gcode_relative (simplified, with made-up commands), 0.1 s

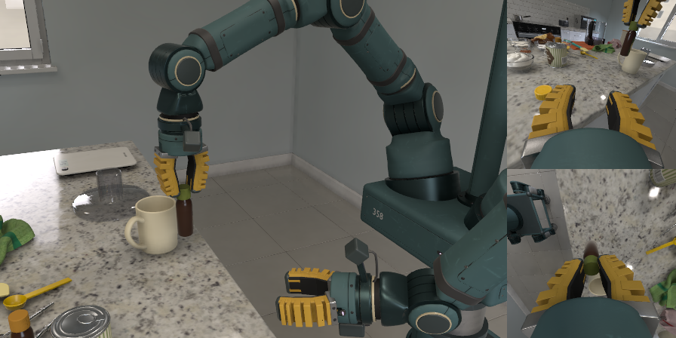R 648 -75 185, 0 0 -100, 100 7 0, 17. L 554 134 75, 76 -63 -15, -64 -77 0, 46. Camera 851 638 500, -40 -84 -36, -91 42 1

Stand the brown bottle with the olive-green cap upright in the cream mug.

T1 G91 G1 X2.5 Y-21.1 Z4.7 A0.0 B0.0 C0.0 S6.2
T2 G91 G1 X0.0 Y0.0 Z0.0 A0.0 B0.0 C0.0 S44.8
